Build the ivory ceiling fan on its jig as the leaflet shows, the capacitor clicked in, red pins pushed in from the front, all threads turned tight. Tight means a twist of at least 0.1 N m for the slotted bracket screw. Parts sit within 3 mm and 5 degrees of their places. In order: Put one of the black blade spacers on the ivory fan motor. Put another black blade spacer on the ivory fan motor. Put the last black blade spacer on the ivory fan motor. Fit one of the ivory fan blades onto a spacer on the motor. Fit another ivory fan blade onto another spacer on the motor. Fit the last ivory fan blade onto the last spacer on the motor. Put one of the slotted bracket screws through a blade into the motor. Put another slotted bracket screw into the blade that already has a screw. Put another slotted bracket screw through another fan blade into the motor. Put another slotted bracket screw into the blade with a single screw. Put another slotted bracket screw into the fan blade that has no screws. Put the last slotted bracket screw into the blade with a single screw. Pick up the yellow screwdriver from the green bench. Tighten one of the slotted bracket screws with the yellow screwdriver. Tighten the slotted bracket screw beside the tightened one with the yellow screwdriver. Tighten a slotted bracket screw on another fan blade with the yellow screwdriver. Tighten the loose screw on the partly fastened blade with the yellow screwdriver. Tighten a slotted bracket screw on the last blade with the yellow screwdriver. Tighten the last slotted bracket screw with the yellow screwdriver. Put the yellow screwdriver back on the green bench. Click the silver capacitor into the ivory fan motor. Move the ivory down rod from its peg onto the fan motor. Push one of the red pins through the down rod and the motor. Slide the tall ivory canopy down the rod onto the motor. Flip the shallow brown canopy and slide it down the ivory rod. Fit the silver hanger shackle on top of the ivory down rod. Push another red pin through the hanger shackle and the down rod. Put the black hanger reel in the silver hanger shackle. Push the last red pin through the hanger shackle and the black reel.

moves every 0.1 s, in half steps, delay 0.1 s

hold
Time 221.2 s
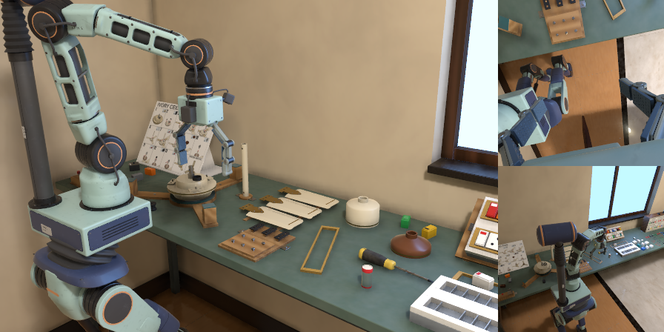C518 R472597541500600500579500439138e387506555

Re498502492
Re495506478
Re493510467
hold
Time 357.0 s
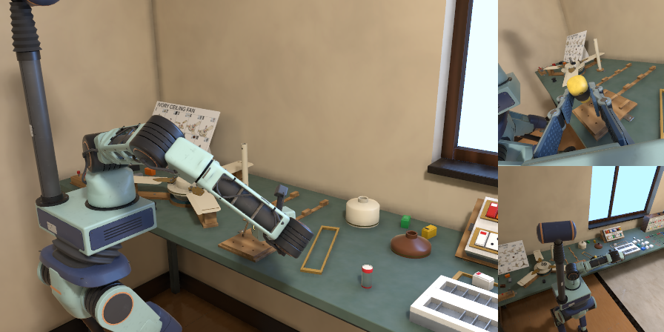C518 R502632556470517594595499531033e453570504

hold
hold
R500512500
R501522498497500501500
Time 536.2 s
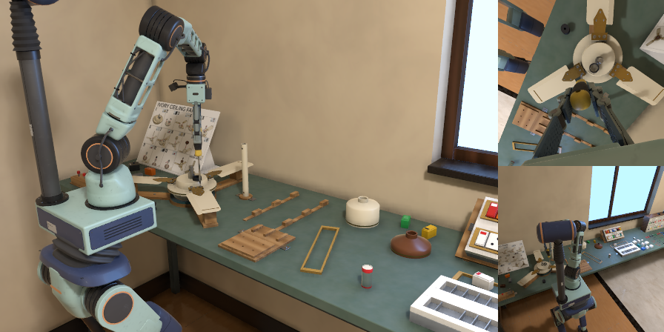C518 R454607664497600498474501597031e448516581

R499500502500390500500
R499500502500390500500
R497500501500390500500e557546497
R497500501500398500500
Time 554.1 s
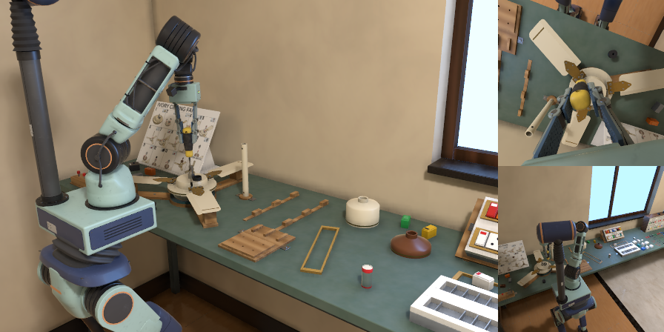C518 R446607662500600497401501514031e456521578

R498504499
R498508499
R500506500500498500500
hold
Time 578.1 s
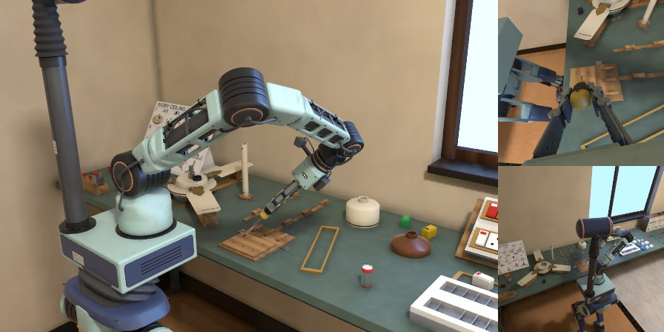C518 R519631568441572537553499585031e499544490

R504524498498502499500
R509526494
R513516492500500500490
R510496492
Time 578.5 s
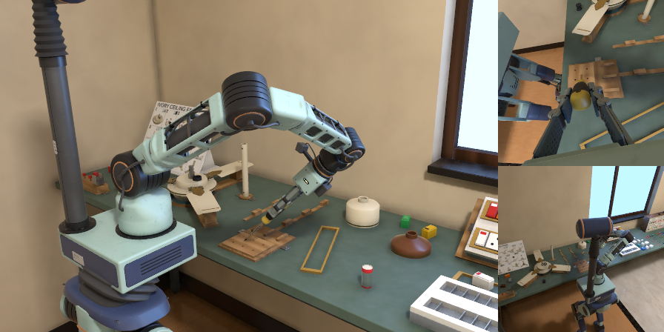C518 R520635567441572537553500585031e501546490

R504474498
R500464500
R500470500
R500484500
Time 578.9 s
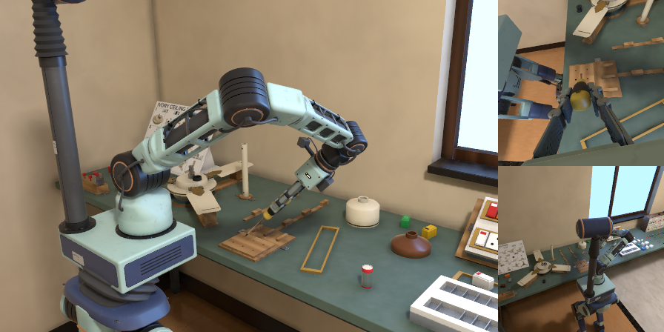C518 R521629567442573537553500585031e499543490

R500494500
hold
hold
R495490511502488497500
R485476526504472493500
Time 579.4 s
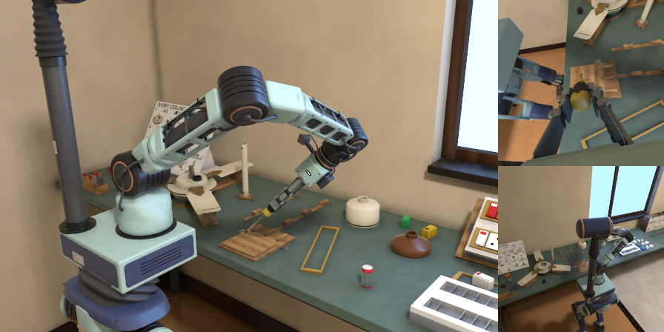C518 R521629567441572536552499585031e499543491

R470460550505462492500
R457450570508456491500
R446450582509454489500
R440452588512454489500
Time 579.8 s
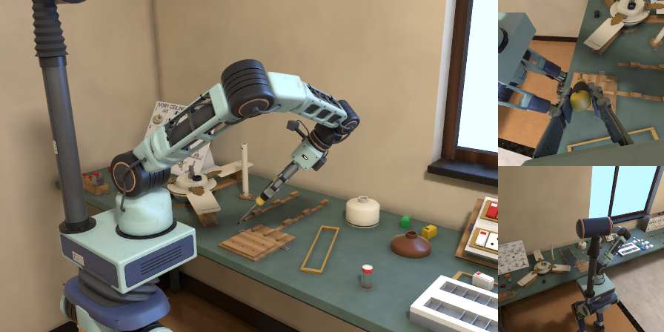C518 R513619579438575522524492597031e502539503

R437456590515454488500
R434462591517456489500
R431466591517456489500
R431468591518456488500
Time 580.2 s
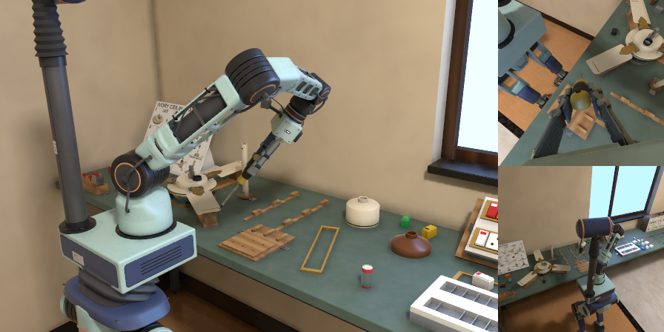C518 R499610599440580508488481597031e504536518

R429472590517454485500
R428476589517454485500
R427480591517454485500
R427482591517454485500
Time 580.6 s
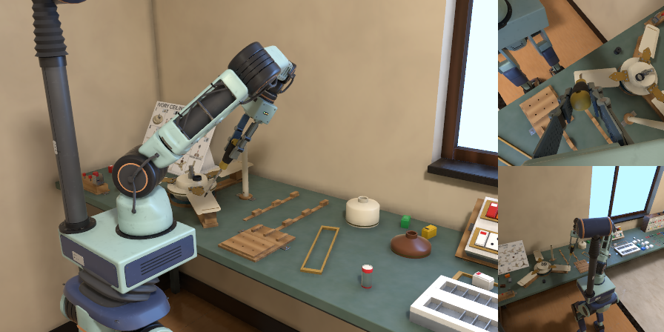C518 R485605617448585499456474586031e504535532

R425484592516452482500
R425486590518452480500
R422488590517452478500
R425490590518452476500
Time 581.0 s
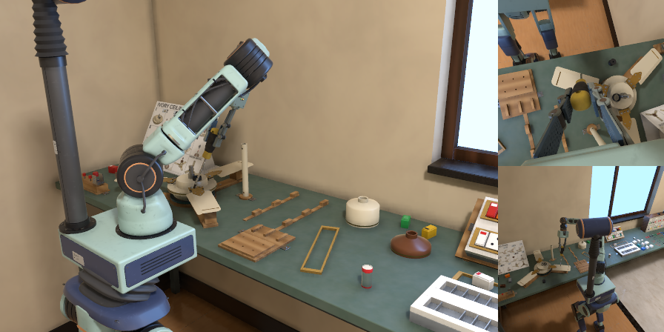C518 R468601637462592492425474560031e500535555

R426494588519450472500e445502595
R431496579518450469500
R446500565517452470500
R463504545513460473500
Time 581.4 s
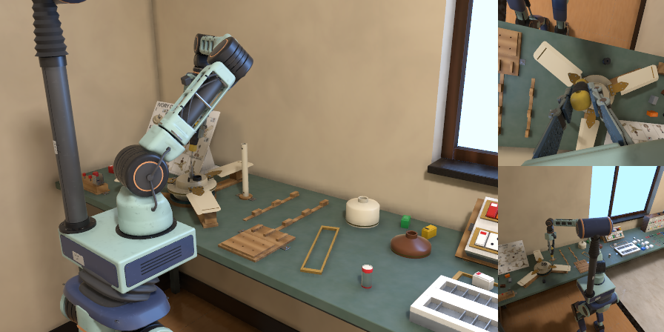C518 R450600657488599494402490519031e484535579

R482514524509476482500
R495526508
R503520502
hold
